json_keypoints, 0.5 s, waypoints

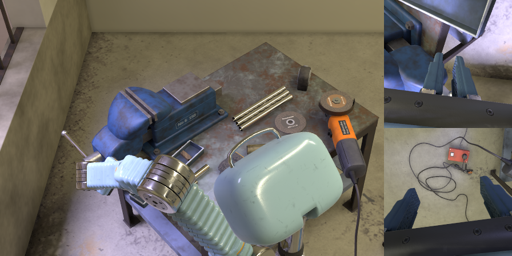R 451 20 775, 0 0 -100, 0 100 0, 94. L 19 668 535, 55 34 -76, -80 -6 -60, 18. Camera -528 -398 1916, 42 56 -72, 76 -65 -6
{"right": {"points": [451.0, 20.6, 894.9, 450.7, -36.5, 775.0, 450.6, 77.5, 774.8]}, "left": {"points": [-47.0, 626.8, 626.3, 4.2, 666.6, 523.6, 34.2, 668.9, 546.3]}}

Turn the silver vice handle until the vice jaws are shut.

{"right": {"points": [450.5, 20.6, 895.0, 450.4, -36.5, 775.1, 450.3, 77.5, 775.0]}, "left": {"points": [-123.5, 684.1, 545.3, -38.7, 728.6, 470.6, -19.2, 729.8, 502.9]}}
